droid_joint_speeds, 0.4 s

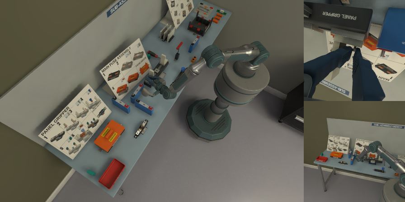R joints -70 68 80 85 -65 -33, 479 586 122, 95 -3 -31, 3 100 2, 8. Torso joints 306. Base. Camera -131 1174 1334, 32 -35 -88, -66 -75 6

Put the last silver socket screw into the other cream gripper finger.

[0.00, 0.01, -0.02, 0.00, 0.00, -0.01, 0.75, 0.000, 0.000, 0.000, 0.000]
